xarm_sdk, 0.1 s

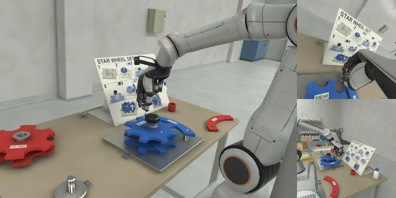R 528 -70 110, 1 1 -100, 91 -42 0, 16, tips 21 47 176, 34 86 178, 8 82 177, -14 61 79, -31 60 72. Base. Camera -102 565 447, 66 -68 -33, -69 -71 10
arm.set_servo_cartesian([527.7, -70.4, 110.0, 180.0, -0.9, 64.9])
arm.set_gripper_position(98)
arm.move_thumb(21.3, 47.1, 176.3)
arm.move_index(34.2, 86.5, 177.7)
arm.move_middle(8.4, 81.9, 177.3)
arm.move_ring(-14.2, 60.8, 79.4)
arm.move_little(-31.1, 59.6, 71.8)
base.move(0.0, 0.0, 0.0)

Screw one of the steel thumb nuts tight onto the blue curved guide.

arm.set_servo_cartesian([517.1, -103.1, 99.2, 179.3, -0.3, 68.1])
arm.set_gripper_position(5)
arm.move_thumb(24.5, 74.5, 166.6)
arm.move_index(31.6, 72.1, 172.9)
arm.move_middle(7.7, 70.0, 171.6)
arm.move_ring(-14.4, 61.1, 79.0)
arm.move_little(-30.6, 59.5, 71.8)
base.move(0.1, -0.1, 0.0)
